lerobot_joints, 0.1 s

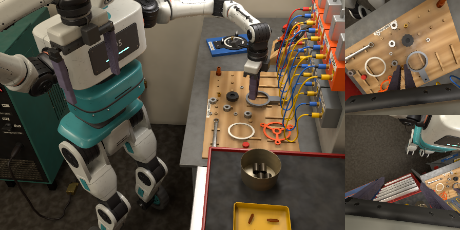R joints 159 42 -115 94 -39 111 -130, 330 -230 450, 0 0 -100, 0 100 0, 128. L joints 71 63 -69 101 82 -96 48, 456 350 90, 1 0 -100, -20 98 0, 12. Torso joints 388. Base. Camera 944 -629 954, -51 55 -66, 77 63 -7
{"right_j1.pos": 159.0, "right_j2.pos": 41.7, "right_j3.pos": -115.4, "right_j4.pos": 94.0, "right_j5.pos": -39.1, "right_j6.pos": 111.0, "right_j7.pos": -129.6, "right_grip.pos": 100, "left_j1.pos": 71.3, "left_j2.pos": 63.2, "left_j3.pos": -68.6, "left_j4.pos": 101.1, "left_j5.pos": 82.3, "left_j6.pos": -95.7, "left_j7.pos": 47.7, "left_grip.pos": 9, "t1.pos": 388.2, "forward.pos": 0.0, "left.pos": 0.0, "turn_left.pos": 0.0}

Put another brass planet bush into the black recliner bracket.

{"right_j1.pos": 159.1, "right_j2.pos": 41.7, "right_j3.pos": -115.4, "right_j4.pos": 94.0, "right_j5.pos": -39.1, "right_j6.pos": 111.0, "right_j7.pos": -129.6, "right_grip.pos": 100, "left_j1.pos": 68.7, "left_j2.pos": 72.5, "left_j3.pos": -67.2, "left_j4.pos": 104.6, "left_j5.pos": 84.7, "left_j6.pos": -93.9, "left_j7.pos": 42.9, "left_grip.pos": 0, "t1.pos": 388.2, "forward.pos": 0.0, "left.pos": 0.0, "turn_left.pos": 0.0}
